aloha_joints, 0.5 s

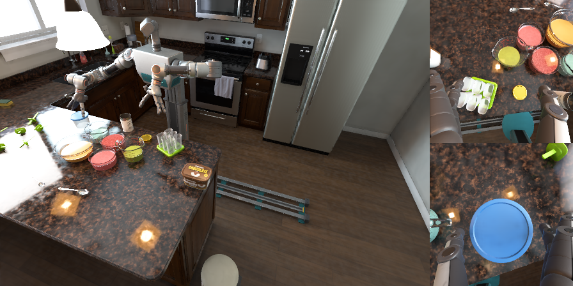R joints 38 51 -28 103 -131 89 -58, 603 -364 120, 43 -4 -90, -9 -100 0, 126, tips 0 -76 145, 23 99 132, 0 74 147, -23 96 135. L joints -46 114 61 125 -97 72 -30, 499 301 312, 53 0 -85, 0 -100 0, 126, tips 0 76 145, 23 -101 130, 0 -74 147, -23 -101 130. Torso joints 817. Base. Camera 1339 1217 1005, -69 -36 -63, -49 87 4
[-0.811, 1.998, 1.056, 2.190, -1.696, 1.254, -0.526, 1.00, 0.000, 0.076, 0.145, 0.023, -0.101, 0.130, 0.000, -0.074, 0.147, -0.023, -0.101, 0.130, 0.656, 0.897, -0.492, 1.796, -2.295, 1.550, -1.009, 1.00, 0.000, -0.076, 0.145, 0.023, 0.099, 0.132, 0.000, 0.074, 0.147, -0.023, 0.096, 0.135, 0.817, 0.000, 0.000, 0.000]

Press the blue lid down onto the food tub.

[-0.811, 1.997, 1.056, 2.190, -1.696, 1.254, -0.526, 1.00, 0.000, 0.076, 0.145, 0.023, -0.103, 0.129, 0.000, -0.074, 0.147, -0.023, -0.103, 0.129, 0.659, 0.897, -0.492, 1.798, -2.292, 1.554, -1.008, 1.00, 0.000, -0.073, 0.145, 0.023, 0.103, 0.129, 0.000, 0.071, 0.147, -0.023, 0.102, 0.129, 0.817, 0.000, 0.000, 0.000]
